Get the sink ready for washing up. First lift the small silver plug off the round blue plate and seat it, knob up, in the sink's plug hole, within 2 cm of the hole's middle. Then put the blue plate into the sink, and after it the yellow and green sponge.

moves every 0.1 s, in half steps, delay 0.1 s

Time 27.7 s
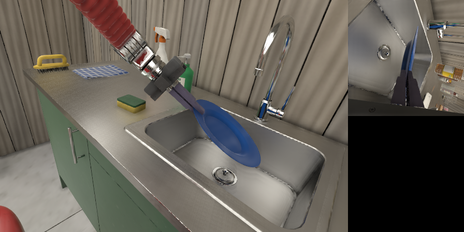C528 R531566376577562488561422487003

R600538471503510516500
R597538474503510514500
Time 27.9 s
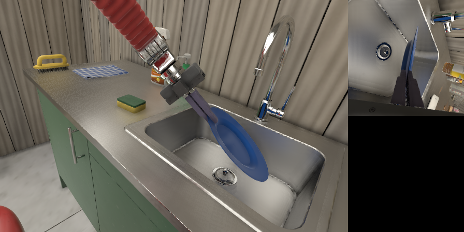C528 R542570373571569486567428483003

R579540477500508510500
R558544483501506506500
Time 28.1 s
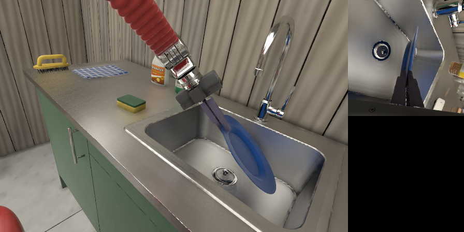C528 R553576369565575484572433480003

R533548490500504502500
R518554497496502501527
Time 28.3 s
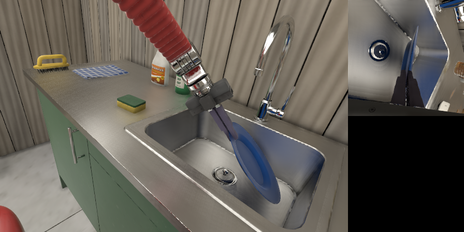C528 R557580368563576484573435478003

R502546500496500499500
R492536501
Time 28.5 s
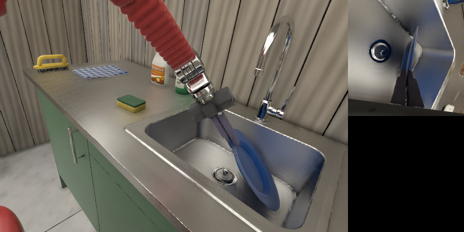C528 R558588368562577482574436479003

R482528503
R478536504
